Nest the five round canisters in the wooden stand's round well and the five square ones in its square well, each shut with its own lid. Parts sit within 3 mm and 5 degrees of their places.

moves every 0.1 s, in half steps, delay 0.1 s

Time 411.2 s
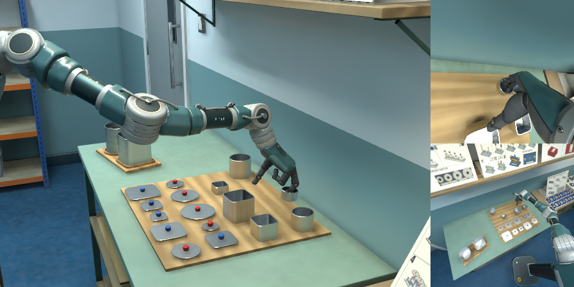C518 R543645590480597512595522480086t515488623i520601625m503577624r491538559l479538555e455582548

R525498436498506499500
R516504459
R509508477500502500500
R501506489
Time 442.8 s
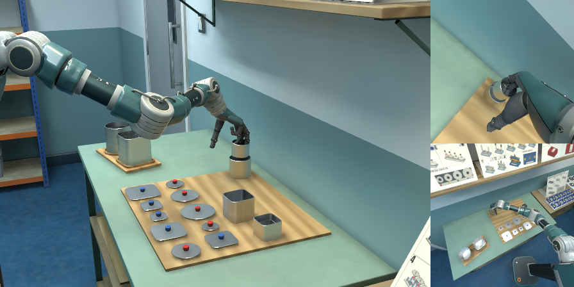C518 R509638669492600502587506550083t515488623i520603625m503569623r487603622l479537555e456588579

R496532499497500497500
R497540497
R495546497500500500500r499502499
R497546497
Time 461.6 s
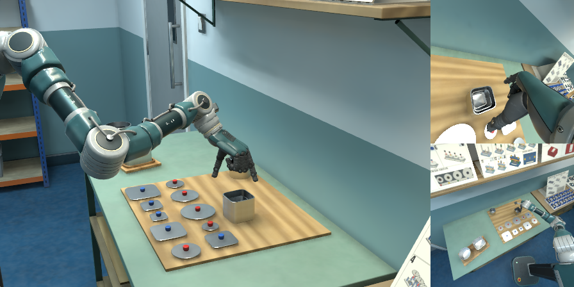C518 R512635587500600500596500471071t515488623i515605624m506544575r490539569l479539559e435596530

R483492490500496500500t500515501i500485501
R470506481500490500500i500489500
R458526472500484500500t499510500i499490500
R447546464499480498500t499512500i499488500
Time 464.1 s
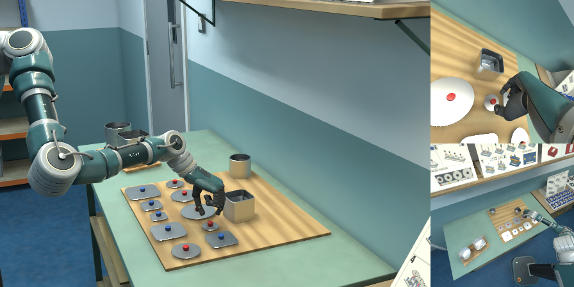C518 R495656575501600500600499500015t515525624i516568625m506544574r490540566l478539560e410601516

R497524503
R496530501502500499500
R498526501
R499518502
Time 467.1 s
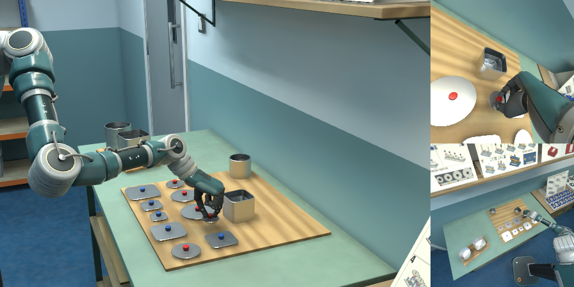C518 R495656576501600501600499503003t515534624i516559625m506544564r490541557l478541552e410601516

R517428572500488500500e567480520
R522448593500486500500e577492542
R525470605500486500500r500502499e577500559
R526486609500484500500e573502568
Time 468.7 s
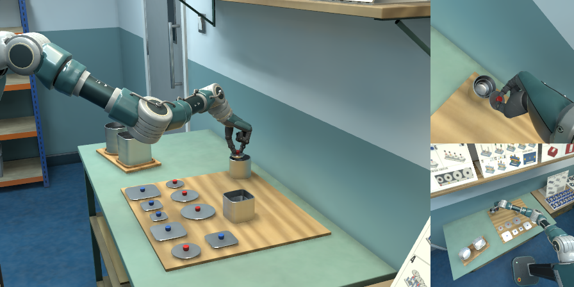C518 R518641662500600500590500544003t515534624i516559625m506545563r490543555l478542551e455590575

R508512554502494499500
R499512529502496499500
R496508509
R496504499
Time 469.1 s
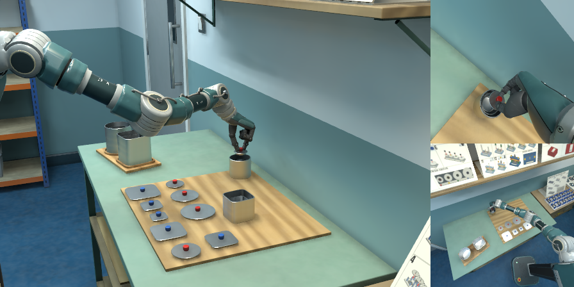C518 R520643673500600500588500547003t515534624i516559625m506545563r490543555l478542551e454590589

hold
hold
hold
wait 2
R495496495
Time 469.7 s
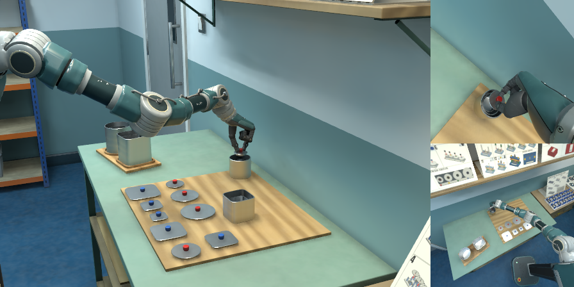C518 R520644673500600500588499547003t515534624i516559625m506545563r490543555l478542551e453590590

hold
R497496495
Rt503512496
hold
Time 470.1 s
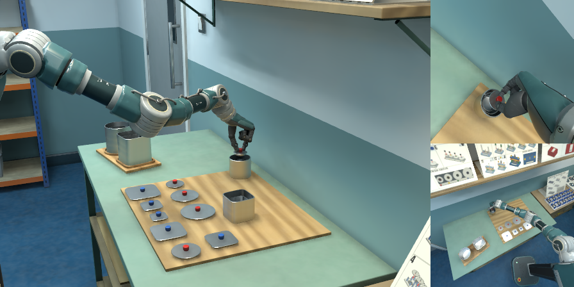C518 R520644672500600501588499547003t515534624i516559625m506545563r490543555l478542551e454590589

R497500497
R497508497
R497518497
R498530499
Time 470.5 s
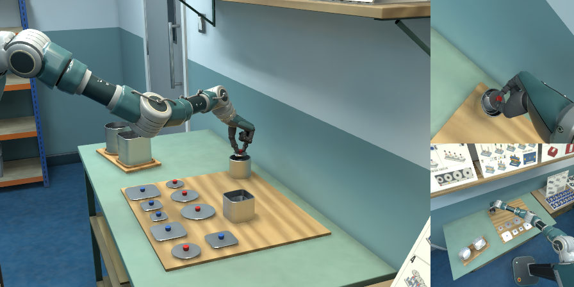C518 R520645672500600500588500547003t517534624i516559625m506545563r490543555l478542551e453591589

R499538496
R497534497
R497524497t500511497
R497512497
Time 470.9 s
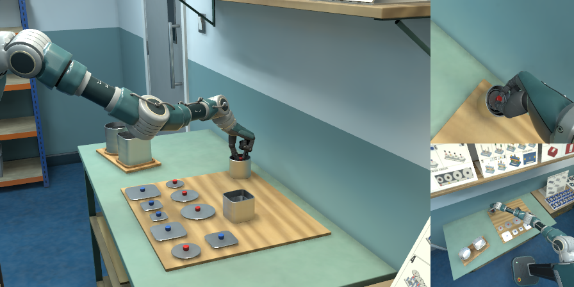C518 R520653672500600500588500547003t517534624i516559625m506545563r490543555l478542551e451593591

R498504499
hold
R497498497
hold
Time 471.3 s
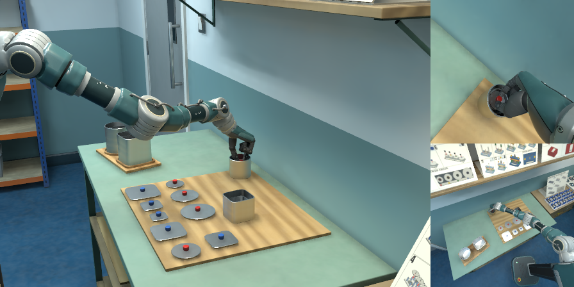C518 R520654672500600500588500547003t516534624i516559625m506545563r490543555l478542551e451593592

hold
R498498499
R498500499
R497504497
R497504497
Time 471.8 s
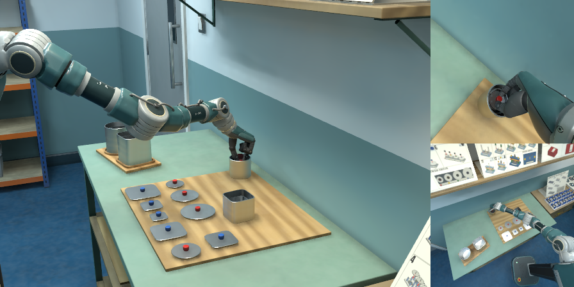C518 R520655672500600500588499547003t516534624i516559625m506545563r490543555l478542551e451593592

R495506497
R496506499
hold
R497500497
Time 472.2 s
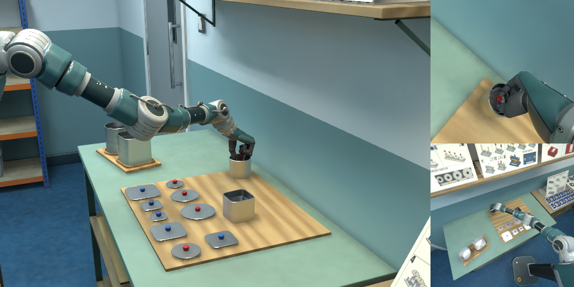C518 R520656672500600500588499547003t516534624i516559625m506545563r490543555l478542551e450594593

R497500497
hold
hold
R497498497
R495496497
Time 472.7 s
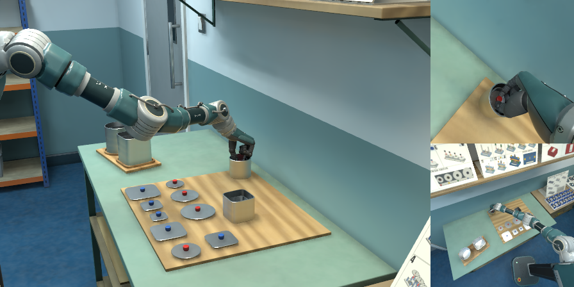C518 R520657672500600501588499547003t516534624i516559625m506545563r490543555l478542551e450594593

hold
hold
hold
R495498495
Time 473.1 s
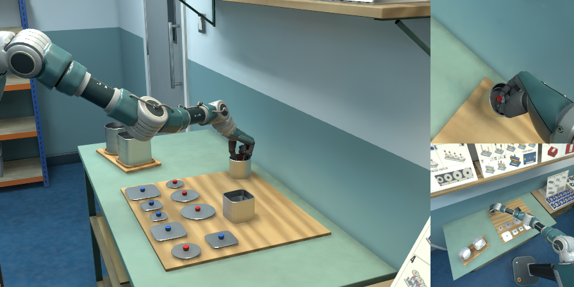C518 R520657672500600501588499547003t516534624i516559625m506545563r490543555l478542551e450594593

hold
hold
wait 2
Rt501506498i501494498
Rt500501500i500499500
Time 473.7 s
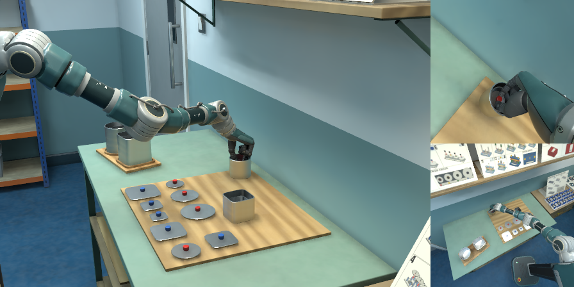C518 R520657672500600501588499547004t516534624i516560625m506545563r490543555l478542551e450594592

Rt500499500i500501500
Rt500498500i500502500
Rt500498500i500502500
Rt500497500i499503500
hold
Rt500497500
Ri500503500
Rt500496500
Rt500495500i500504500
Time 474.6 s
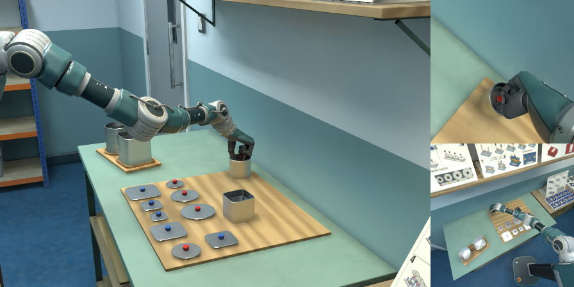C518 R520657672500600501588499547006t516532624i516561625m506545563r490543555l478542551e450594592

hold
R498488499t500494501i500505501
R497472497t500493501i500506501
R497460497t500493501i499506501
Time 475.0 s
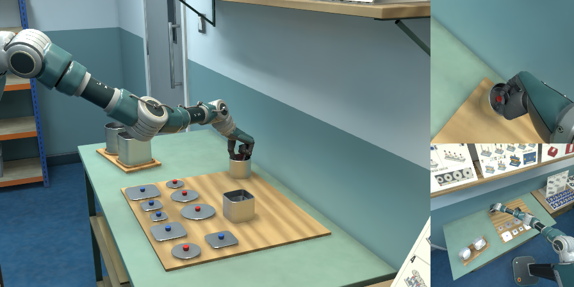C518 R520655672500600500588499547009t516530623i516563625m506545563r490543555l478542551e450594592

R497456497t500499501m500500501
R498464499t499502500i499499500m500499505r500499502l500500503
R498480499m500500506r500498506l501498505
Rt499502500i500498500m500499504r500498504l501498506
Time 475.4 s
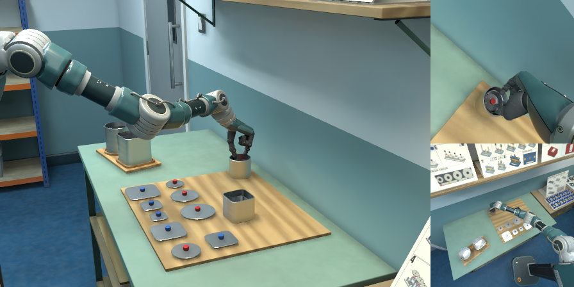C518 R520648672500600501588499547013t516527624i515567625m506545566r490543557l478542552e452592590

Rm500498505r500498506l500499503
Rm500498504r500499505l500500502
Rm500500505r500499505l500500502
Rm500500502r500500502
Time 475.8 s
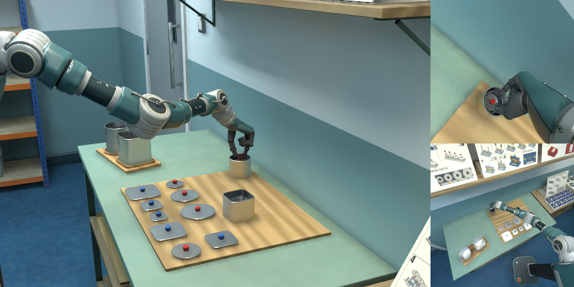C518 R520648672500600500588499547011t515528624i515566626m507543572r490540564l478540557e453592590

R493492489t500497500i500503500m500501502r500500501
R484482477l500499501
R468480457500502500500
R450486434502504499500l501499501
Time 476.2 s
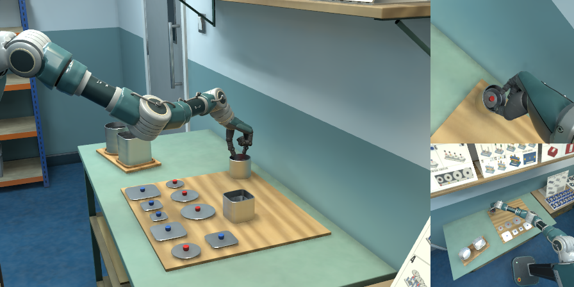C518 R518645669501600501588499547015t515526624i515568626m507544574r490540566l478540559e453592586

R438496419500506500500
R432502412500508500500
R429508411500508500500
R427510409499508502500e470514407
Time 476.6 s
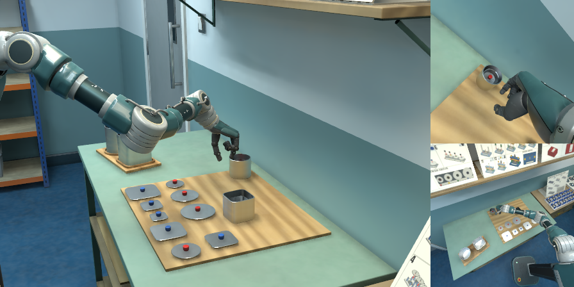C518 R505645652501600501590498543015t515526624i515569626m507544574r490540566l479539560e453593565

R429510409499508502500e462514411
R431510408500510500500e453516413
R429512409500510500500e447514415
R429512409498510501500
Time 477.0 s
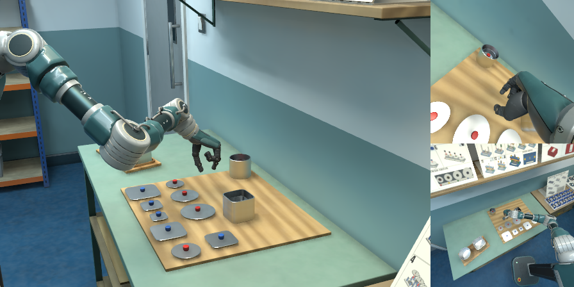C518 R490647633501600501593498537015t515526624i515569626m507544574r490540566l479539560e444597545

R429512411498510501500
R429512411499508502500
R429512411501508502500
R430512413500508500500e424484423
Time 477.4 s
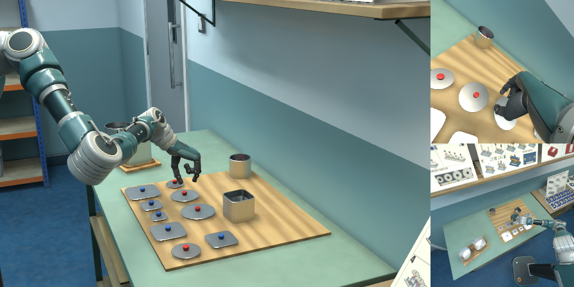C518 R475649614501600501595499531015t515526624i515569626m507544574r490540566l479539560e430599527

R430514415498506501500e420482430
R433518418498506501500e405488438
R443520432
R459522455500502500500
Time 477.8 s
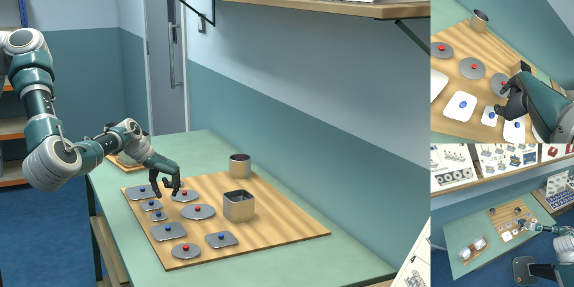C518 R461652596501600501596499526015t515526624i515569626m507544574r490540566l479539560e411596512

R478520477
R492514492
R498504499498502501500
hold
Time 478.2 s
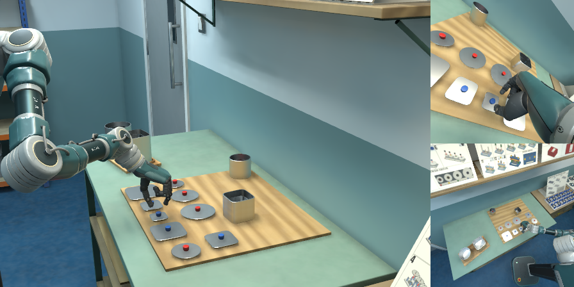C518 R457656591501600501597499526015t515526624i515569626m507544574r490540566l479539560e402594507

R497498503500500500500
hold
R499500502
R499504502
R497512505
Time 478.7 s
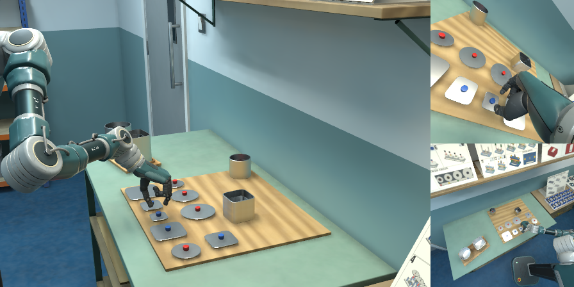C518 R457656591501600501597499525015t515526624i515569626m507544574r490540566l479539560e402594507

R496520507
R498528507501500502500
R497530505
R497522503
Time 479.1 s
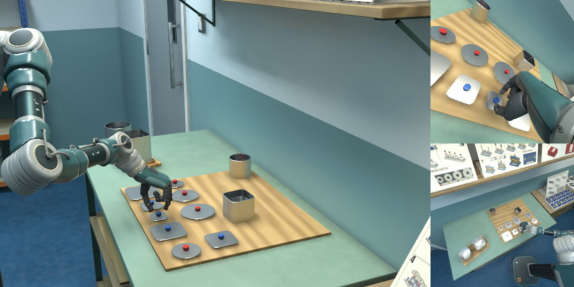C518 R457660592500600501597500525015t515526624i515569626m507544574r490540566l479539560e401597509

R499514502
hold
R498502501
hold
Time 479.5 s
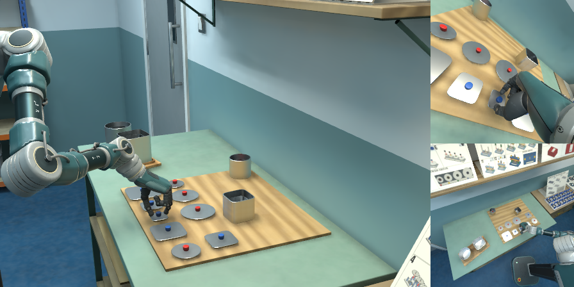C518 R456663592500600501597500525015t515526624i515569626m507544574r490540566l479539560e400598510

hold
R499500502
hold
hold
hold
R499502504
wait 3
Rt500505500i500495500
R498500501
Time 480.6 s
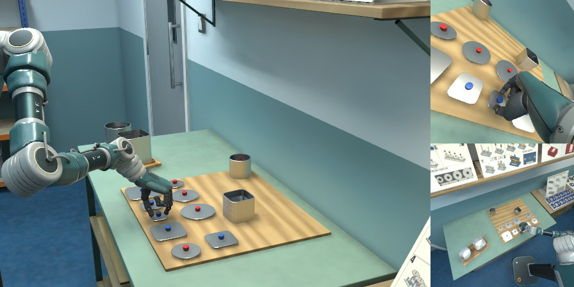C518 R457664592500600501597500525016t515525624i515569626m507544574r490540566l479539560e400598510

Rt500505500i500494500
Rt500504500i500499500
Rt500501499i500496499
Rt501506498i501491497m500500499r500500499l500500499
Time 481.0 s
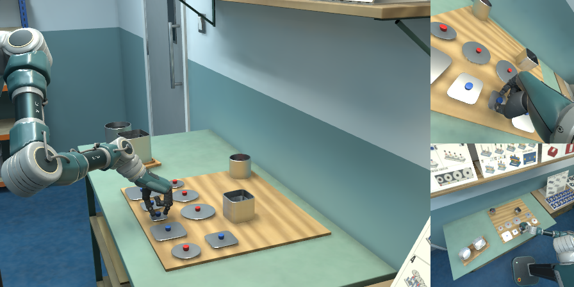C518 R457663592500600501597500526010t515530625i515566626m507544574r490540566l479539560e400598510

Rt501506498m500500497r500500497l500500498
Rt501507498i501493498l500500497
Rt500507499i501494499m500500497r500500497
Rt500507498i501493498m500500497r500500497l501501497
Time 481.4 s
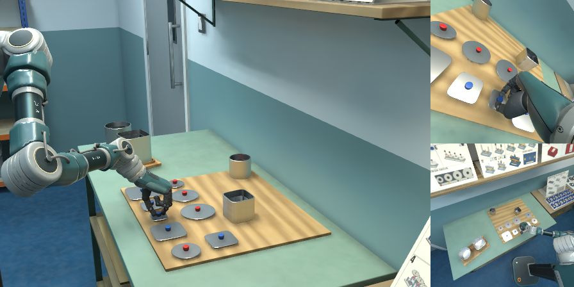C518 R457664592500600501597500525004t516533623i516560624m507544571r490540563l479539557e400598510

Rt500509498i501492498m500500497r500500497
Rt501511497i502490497m500500497r500500497l501501498
Rm500500497r500500497l500500498
Ri501490497m500500497l500500498
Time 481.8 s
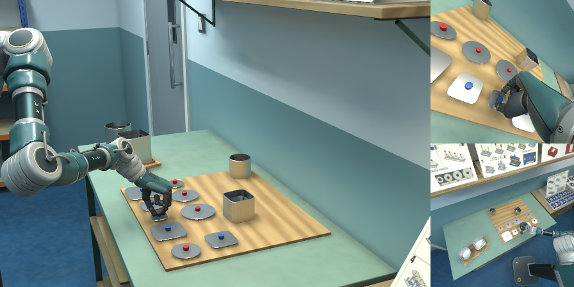C518 R457664592500600501597500525003t515534624i516559625m507544568r490540560l479540554e400598510

Rm500500497r500501498l500500498
Rm500500497l500501498
R498498501
R501486502m500501498r499501499
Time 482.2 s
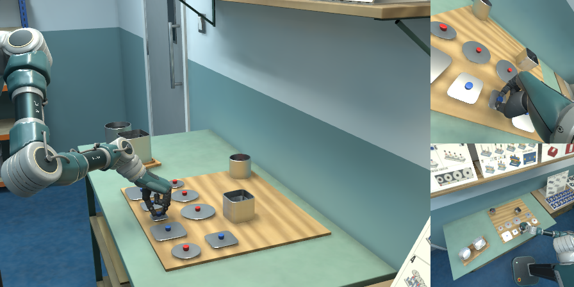C518 R457664592500600501597500525003t515534624i516559625m507544564r490541558l479541552e400598510

R505470503
R521454503500498500500e516492498
R540446502498496501500r500501499l500501499e521494501
R563446502498496501500e522508515
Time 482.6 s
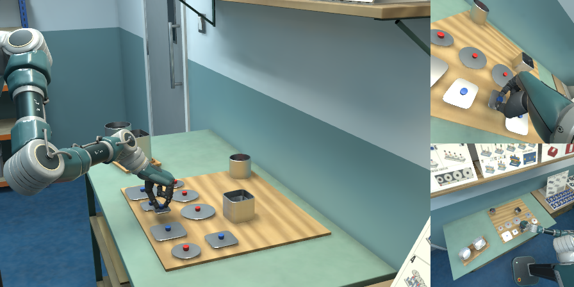C518 R460656592500600501596500526003t515534624i516559625m507545563r490541557l478541551e402597509

R580454504500494500500e525520525
R590464504500494500500e543510524
R596472502499494498500e561494521
R598476504499494498500e557502529
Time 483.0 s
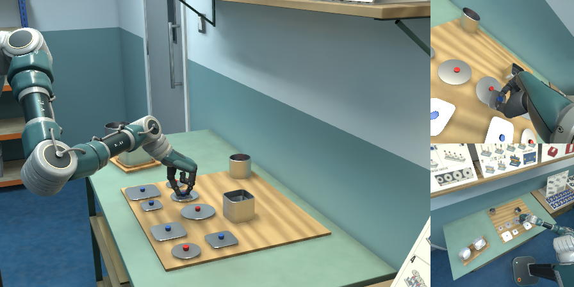C518 R478647592500600500595500531003t515534624i516559625m507545563r490542556l478542550e408599513

R596478504499494498500e554502534
R594480505499494498500
R594482503499494498500
R587486502500496500500
